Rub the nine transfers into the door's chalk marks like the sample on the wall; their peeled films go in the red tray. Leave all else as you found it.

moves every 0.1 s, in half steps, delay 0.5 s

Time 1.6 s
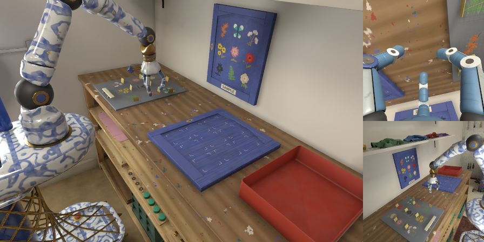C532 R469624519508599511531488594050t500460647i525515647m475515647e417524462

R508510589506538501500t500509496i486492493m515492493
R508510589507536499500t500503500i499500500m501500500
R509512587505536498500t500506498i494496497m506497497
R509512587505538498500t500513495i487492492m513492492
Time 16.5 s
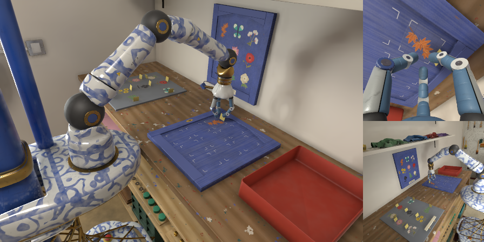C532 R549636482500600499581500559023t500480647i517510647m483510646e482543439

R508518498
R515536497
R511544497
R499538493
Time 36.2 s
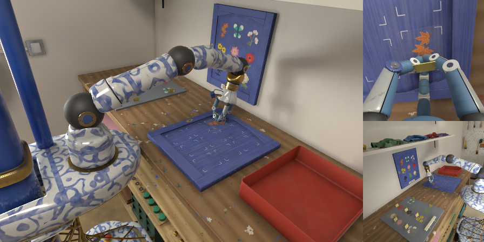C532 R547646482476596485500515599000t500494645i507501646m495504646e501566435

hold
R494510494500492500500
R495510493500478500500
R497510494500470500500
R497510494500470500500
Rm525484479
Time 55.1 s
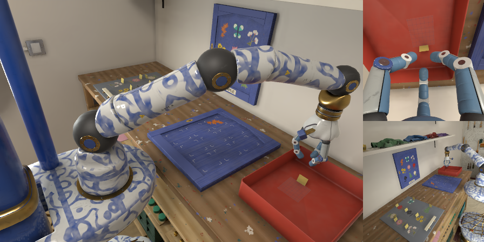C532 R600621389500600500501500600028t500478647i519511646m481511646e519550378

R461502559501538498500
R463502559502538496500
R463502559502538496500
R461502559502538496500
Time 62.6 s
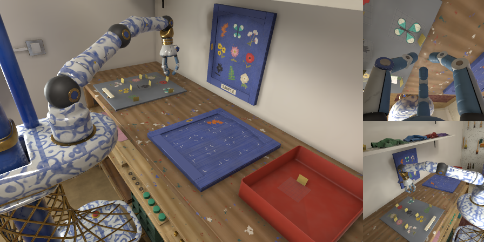C532 R486621560510598481546478414024t500480647i517510647m483510646e443563501

R510560494
R505552498
R503542504
R503526504
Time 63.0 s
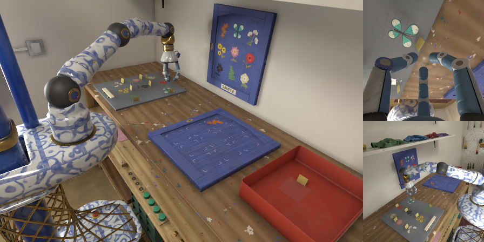C532 R488632557510598481546478414024t500480647i517510647m483510646e442562500

hold
hold
hold
hold
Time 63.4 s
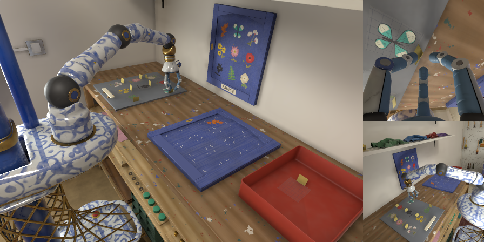C532 R490644555510598481546478414024t500480647i517510647m483510646e443565501

hold
R505504503
hold
hold
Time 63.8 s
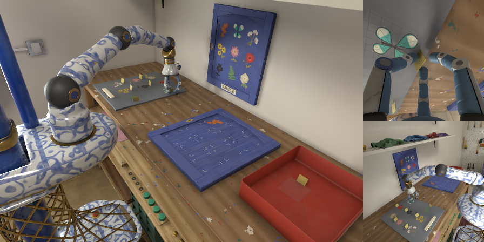C532 R490645556510598481546478414024t500480647i517510647m483510646e442565502

hold
R502502505t500502500i498498500m502499500
R498502508t500505500i495497500m504498500
R499504506500498500500t500505500
Rt500505500i495497500m504498500
Rt500505500i495497500m504498500
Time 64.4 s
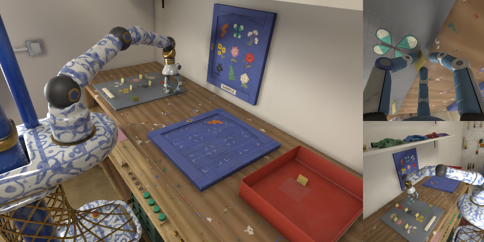C532 R490645556510598481546478414024t500480647i517510647m483510646e443566502

Rt500505500i495497500m504498500
Rt500505500i495497500m504497500
Rt500505500i494497499m504497500
Rt500500499i495497499m505497500
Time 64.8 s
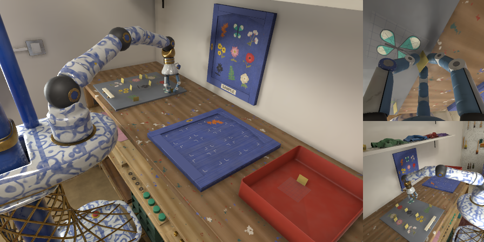C532 R489645557510598481546478414014t500485647i513507647m486508647e442566502

Rt500499499m505497499
R504498502t500502499i498498499
R504476502t500507498i494496496m505497496
R504450500t500509497i492495495m507496495
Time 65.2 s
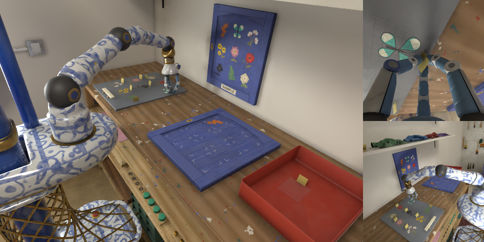C532 R489645557510598481546478414005t500490647i508505648m490506647e442566502

R507438495500494500500
R511440492499488502500
R518460485499476502500
R525480479500466500500
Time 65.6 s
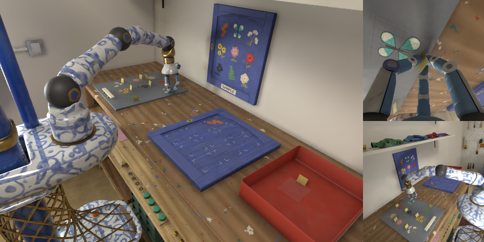C532 R489643557510598481546478414001t500490647i506504647m493505647e442565502

R527494476500462500500
R527500476500462500500
R530502475500462500500
R530502475500462500500
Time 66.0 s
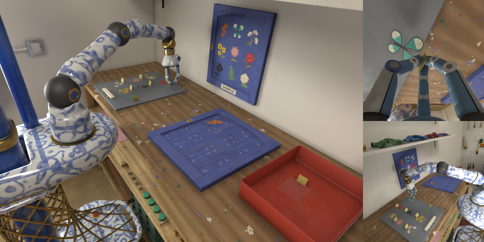C532 R491631555512598482557479420000t500491647i505504647m493504646e442559499

R528502474500462500500
R528502474500462500500
R528502474500462500500
R529502477500462500500
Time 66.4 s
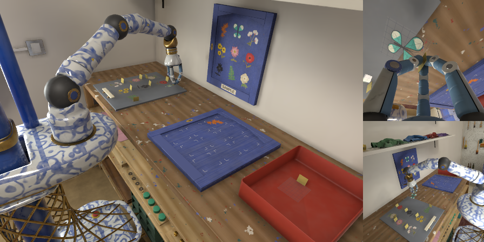C532 R496630550516598486574479436000t500491647i505504647m493504646e442552495

R530502475500464500500
R528500474500462500500
R528502474500462500500
R530502475500462500500
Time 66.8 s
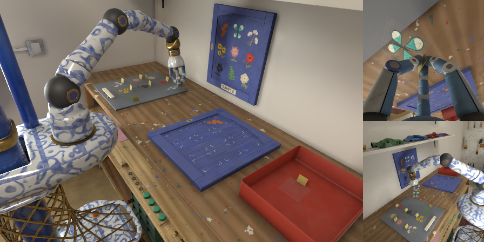C532 R502630544519598491590479462000t500491647i505504647m493504646e444546490

R530502475500462500500
R530500475500462500500
R530502475500462500500
R530502475500462500500
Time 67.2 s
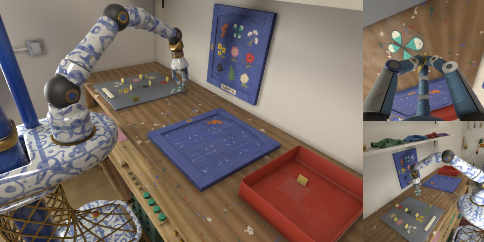C532 R507629539521598497597479488000t500491647i505504647m493504646e446542484

R529502477500462500500
R528502474500464500500
R530502475500464500500
R530502475499462502500
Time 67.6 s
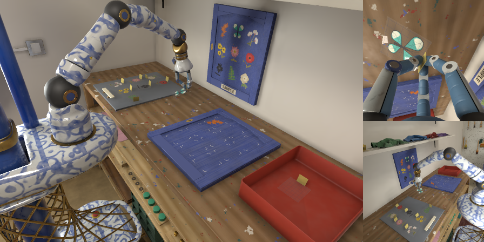C532 R512629534521598502597479512000t500491647i505504647m493504646e450539478

R530502475499462502500
R529502477500464500500
R519502486500478500500
R510502494500492500500
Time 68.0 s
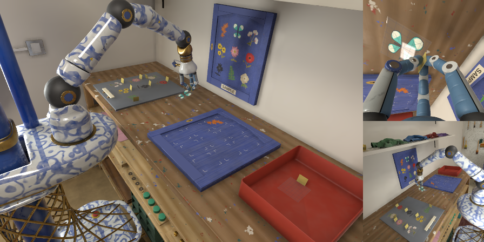C532 R517629528520598508589479540000t500491647i505504647m493504646e454538472

hold
Ri493496496
hold
B500494500
